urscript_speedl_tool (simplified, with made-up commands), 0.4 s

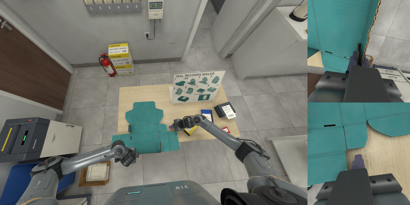R 152 922 123, -50 87 -4, -8 1 100, 0. L -146 861 -82, 0 100 0, 8 0 -100, 14. Base. Camera 1745, 0 93 36, 100 0 0

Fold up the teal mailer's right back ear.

right: speedl(in_tool([0.006, 0.001, 0.004, 0.00, 0.00, 0.00]), a=5)
right: rq_move(255)
left: speedl(in_tool([0.002, 0.002, -0.107, -0.01, 0.00, 0.00]), a=5)
left: rq_move(254)
set_base([0.000, 0.000, 0.000])
